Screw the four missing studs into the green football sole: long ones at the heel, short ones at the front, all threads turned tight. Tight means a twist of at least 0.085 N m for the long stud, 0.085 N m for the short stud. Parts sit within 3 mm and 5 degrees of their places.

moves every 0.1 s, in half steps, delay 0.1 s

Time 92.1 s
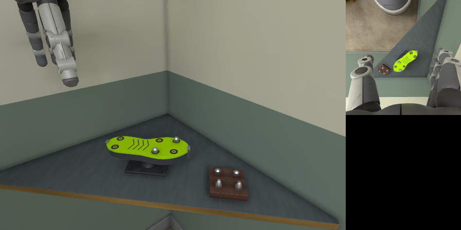C527 R444526353500600500446500584152t500408676i530590678m500590678r470590678e391422277

hold
B504500500
B514500500
B527500500
B540500500
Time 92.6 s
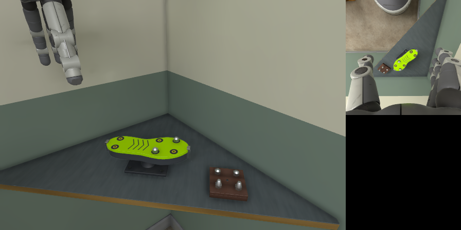C527 R448525356500600500446500584152t500408676i530590678m500590678r470590678e396422280

B550500500
B556500500
B559500500
B559500500
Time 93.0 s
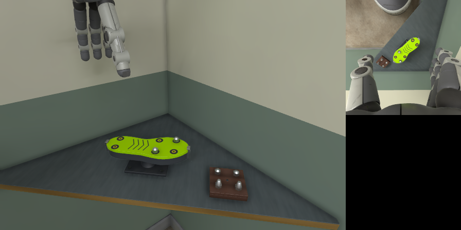C527 R469526370500600500446500584152t500408676i530590678m500590678r470590678e417422293

B556500500
B550500500
B541500500
B528500500
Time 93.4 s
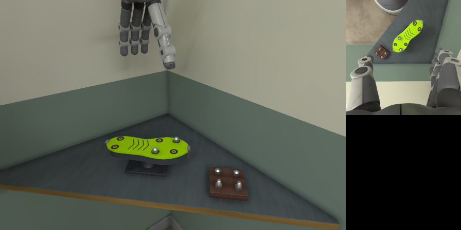C527 R489526382500600500446500584152t500408676i530590678m500590678r470590678e436422305

B515500500
hold
hold
hold
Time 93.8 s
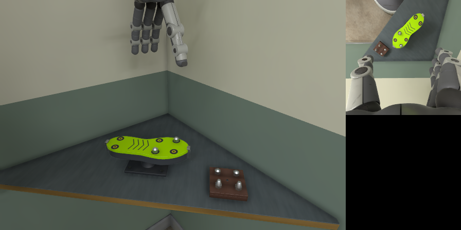C527 R491526384500600500446500584152t500408676i530590678m500590678r470590678e439422308

hold
hold
hold
hold
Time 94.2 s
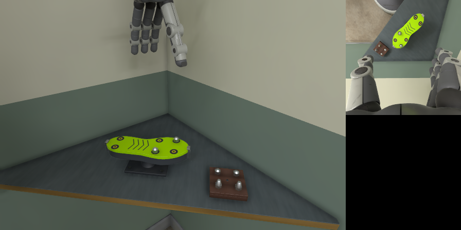C527 R491526384500600500446500584152t500408676i530590678m500590678r470590678e439422307

Ri500502499r500502499
Ri500511495r500511495
Ri500517491r500517491
Ri500523487r500523487
Ri500521487r500521487
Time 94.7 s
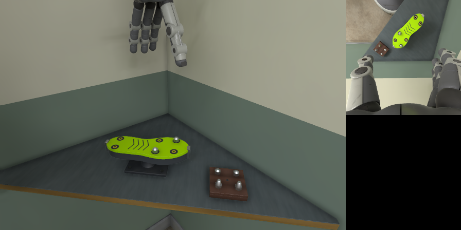C527 R491526384500600500446500584152t500408676i530603672m500590678r470603672e439422307

Ri500518487r500518487
hold
hold
hold
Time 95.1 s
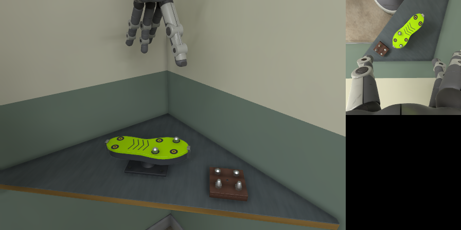C527 R491526384500600500446500584152t500407676i530624658m500590678r470624658e439422307

R506506498t500508500m500492500
R512512496t500512500m500488500
R523524490500502500500t500511500m500489500
R533536487t500509499m500490499
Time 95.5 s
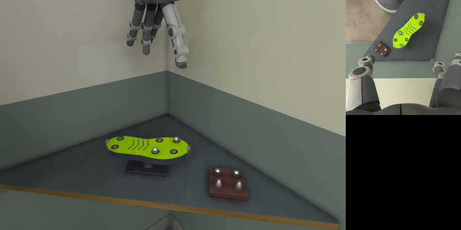C527 R493528383500600500446500584140t500417677i530625657m500580679r470625657e441423308

R545550483500502500500t500507499m500489499
R557560479500502500500t500507499m500489499
R563566477500504500500t500507500m500488500
R566570475502504499500t500507500m500487500
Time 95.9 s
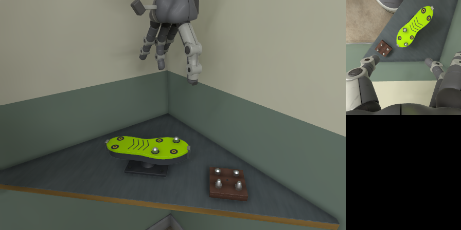C527 R504540379499600499448500585117t500426676i530625657m500566678r470625657e450427312

R566572475502504499500t500508500m500487500
R566570475502504499500t500509500m500487500
R566570475502504499500t500509500m500487496
R566572475500504500500t500509500m500488491
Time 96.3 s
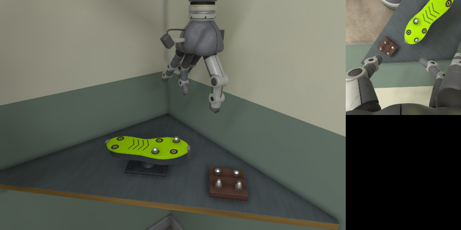C527 R519556374499600500451500587092t500434676i530625657m500550678r470625657e462435315

R565572476499504498500t500510500m500486483
R565574476500506497500t500510500m500488487
R560576477t500510500m500490493
R559578478502504499500t500511495m500491498
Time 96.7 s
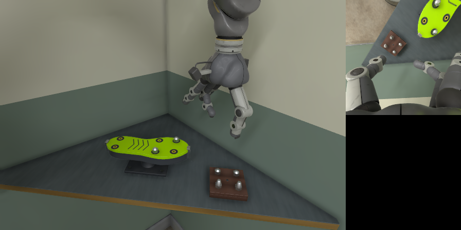C527 R534572368499600499454500589064t500445676i530625657m500533661r470625657e474447317

R550580483502504499500t500512490m500494499
R539580485502504499500t500512485m500496499
R526574491500504497500t500513486
R514568495500504497500t500510491
